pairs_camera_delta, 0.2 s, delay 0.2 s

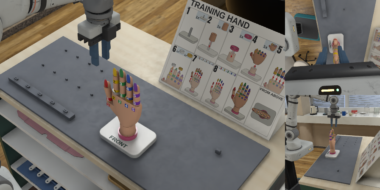R -113 -100 1214, -3 76 65, 64 -48 60, 30. Camera 1906, 0 -73 -68

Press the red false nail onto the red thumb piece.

position x=-42 y=-76 z=-22 rotation rx=-0.1 ry=-0.1 rz=+0.0 grip=+30
